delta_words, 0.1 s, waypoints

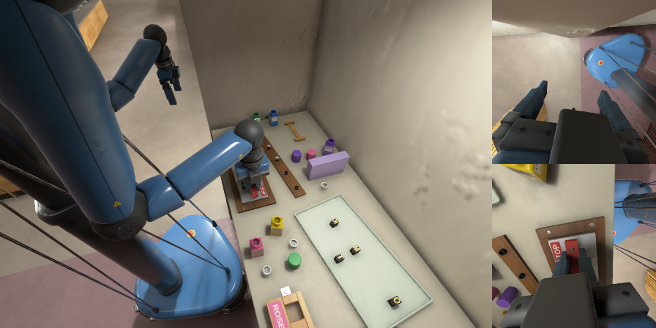R -13 583 413, 0 100 0, -97 0 -26, 20. L -325 486 829, 1 100 1, 1 1 -100, 94. Base. Camera 629, -4 75 66, 100 6 0

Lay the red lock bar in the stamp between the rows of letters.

R left 2 near 1 tipaway 0 close 20 L right 1 tipaway 0 B501500500
